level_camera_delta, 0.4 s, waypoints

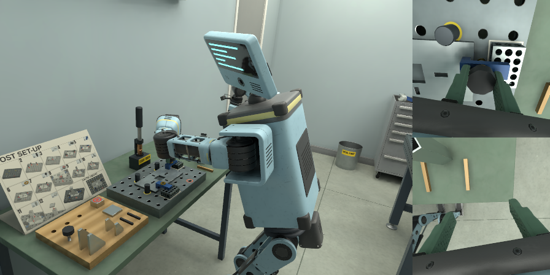R 176 512 1613, -13 99 4, 31 0 95, 81. L -143 649 1369, 0 100 0, 63 0 78, 34. Base. Camera 719, 2 35 94, 100 -6 0

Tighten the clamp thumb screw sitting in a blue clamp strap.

R500500500 L500500500500607500491 B500500500
